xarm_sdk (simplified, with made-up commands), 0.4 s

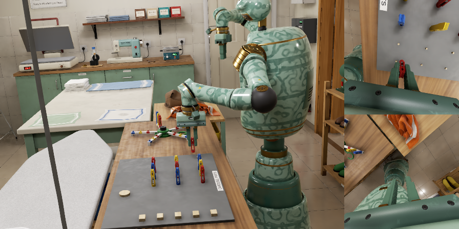R 298 -159 329, 0 0 -100, 0 -100 0, 21. L 215 482 81, -1 1 -100, 92 39 -1, 12. Base. Camera -371 1798 598, 44 -86 -27, -90 -44 -7
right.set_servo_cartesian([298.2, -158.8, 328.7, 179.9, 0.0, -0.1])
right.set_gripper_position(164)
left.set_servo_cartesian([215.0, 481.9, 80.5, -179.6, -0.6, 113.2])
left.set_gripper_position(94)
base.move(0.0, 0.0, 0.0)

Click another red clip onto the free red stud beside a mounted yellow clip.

right.set_servo_cartesian([298.8, -158.9, 328.4, 179.9, 0.0, -0.1])
left.set_servo_cartesian([291.0, 403.5, 87.0, -179.7, -0.8, 102.3])
left.set_gripper_position(2)
base.move(0.0, -0.1, 0.0)
